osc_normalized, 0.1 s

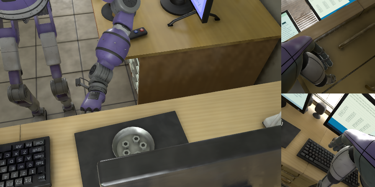R 558 50 410, 0 0 -100, 100 0 0, 96, tips 15 -12 123, 21 106 124, 4 106 125, -13 107 122. L 593 224 29, 73 -23 -64, -61 20 -77, 20, tips 15 -29 124, 21 -64 126, 4 -63 125, -12 -63 120. Camera 1075 265 853, -58 16 -80, 23 97 4

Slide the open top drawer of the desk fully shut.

[0.000, 0.000, 0.000, 0.000, 0.000, 0.000, -1.00, 0.000, 0.000, 0.000, 0.000, 0.000, 0.000, 0.000, 0.000, 0.000, 0.000, 0.000, 0.000, -0.014, 0.005, 0.003, 0.000, 0.000, 0.000, 0.53, 0.000, 0.016, 0.000, 0.000, -0.016, 0.000, -0.002, -0.019, 0.001, 0.000, -0.021, 0.003]
